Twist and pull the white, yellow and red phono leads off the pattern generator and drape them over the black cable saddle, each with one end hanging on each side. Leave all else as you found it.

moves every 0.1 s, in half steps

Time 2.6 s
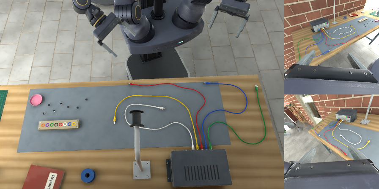C565 R478680391570553452434521428110e463622488 L581683408459554426417513555110e592625524

hold
B505501500
B518503500
B533505500
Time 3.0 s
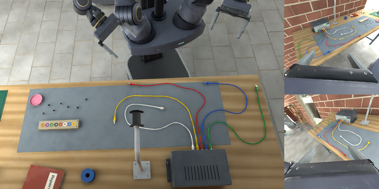C565 R480680387570553451434521428110e464622485 L583683405460554426417513555110e594625521

B542506500
B540506499
B528504499
hold
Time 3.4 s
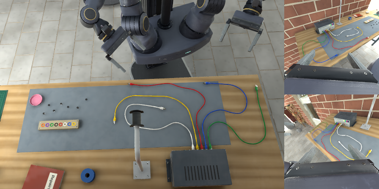C565 R488680372569554452434521428110e471622471 L590683390459554427417512555110e601625507

hold
hold
hold
hold
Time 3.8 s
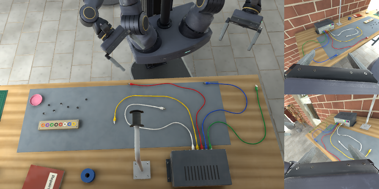C565 R487680374570553452434521428110e471622471 L590683391459554426417513555110e601625507

hold
hold
R502500500500500500460
R509502491493494505460
R518504482487488509460
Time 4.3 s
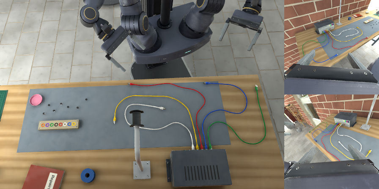C565 R488680373570553452435519427110e471622471 L590683391459554426417513555110e602625506

R525508473482482514500
R532512469478478518460
R534512466476476517460
R532512465476476517460
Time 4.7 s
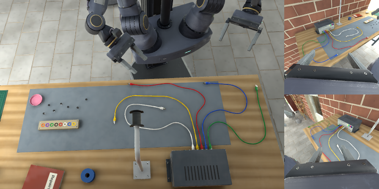C565 R495682366571554455446500416056e465621464 L590683391459554426417513555110e602625506

R532514463476476517466
R532514463476476517500
R532514463476476517500
R532516463476476517500
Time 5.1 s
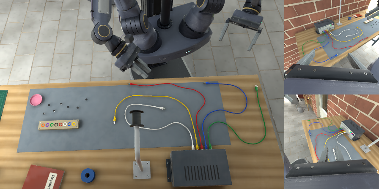C565 R502686358571556458464478409022e460620454 L590683391459554426417513555110e602625506

R533516461476478517500
R531518461476478517500
R531518461476476517500
R531518461476476517500
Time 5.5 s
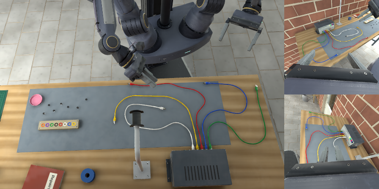C565 R509690350571558461485458410022e458619441 L590683391459554426417513555110e602625506

R528518463476478517500
R528520463476476517500
R529520461476476517500
R529520459476476519500
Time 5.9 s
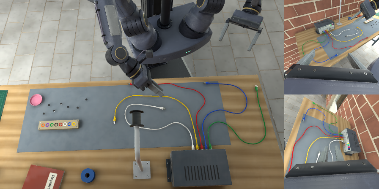C565 R515694341570561463507442419022e458620429 L590683391459554426417513555110e602625506

R529520459476476517500
R529520459476476517500
R527520459476478517500
R527520459476478517500
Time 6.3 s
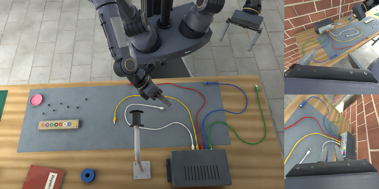C565 R521699332568564464530431434022e460622417 L590683391459554426417513555110e602625506

R527522461476476517500
R527522459476476517500
R525522457476476517500
R525522459476476517500
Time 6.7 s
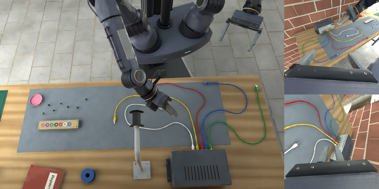C565 R527704322566566465549426453022e463625405 L590683390459554426417513555110e602625506

R525522459476476519500
R525524457476478519500
R525526455476478517500
R525526455476476517500
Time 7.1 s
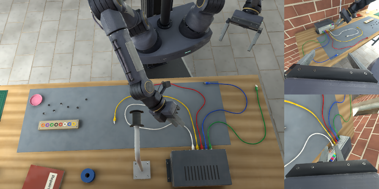C565 R533710312563569464566428477022e467630394 L590683390459554426417513555110e602625506

R521524458476478515500
R518522462478480514500
R514518469485484512500
R510512479489490509500
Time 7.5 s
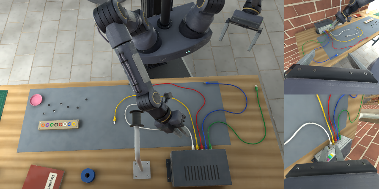C565 R537715304561571464575434498022e470635386 L590683390459554426417513555110e601625507

R505506491493496505500
R500502498496498502500
hold
R500498502
